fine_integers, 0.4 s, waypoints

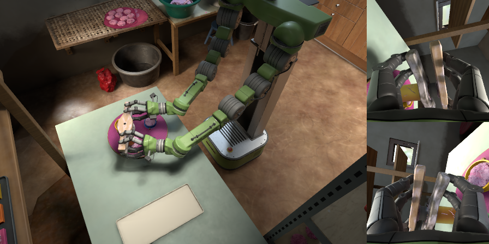R 788 -9 166, 91 -41 -2, -11 -19 -98, 58, tips 19 -31 145, 18 43 147, -18 35 146, -18 -39 146. L 877 154 165, 84 -55 -2, -11 -21 97, 58, tips 20 31 146, 18 -43 146, -18 -34 146, -18 40 146. Base. Camera 921 764 1071, -30 -52 -80, -87 49 0
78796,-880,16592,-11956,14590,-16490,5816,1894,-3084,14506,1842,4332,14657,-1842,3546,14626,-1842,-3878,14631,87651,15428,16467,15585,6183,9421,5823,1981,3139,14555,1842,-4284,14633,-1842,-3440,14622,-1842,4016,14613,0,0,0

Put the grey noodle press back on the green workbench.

79019,869,16475,-13539,14029,-17515,4295,1788,-1399,14078,1842,27,13495,-1842,115,13525,-1842,44,13445,87169,15640,16284,16419,4935,10605,4326,1825,1248,14019,1842,-41,13487,-1842,-75,13497,-1842,50,13422,7,1,1
